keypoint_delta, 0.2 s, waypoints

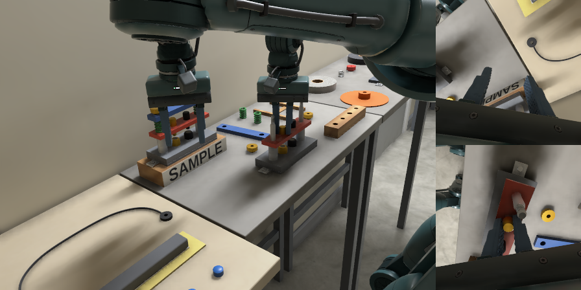R 125 373 805, 0 100 0, -98 0 21, 16. L -85 304 645, 0 100 0, -100 0 -6, 51. Base. Camera 456, -3 45 89, 100 7 0

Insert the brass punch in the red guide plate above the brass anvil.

R500501500512500497489500502 L500500500 B500500500
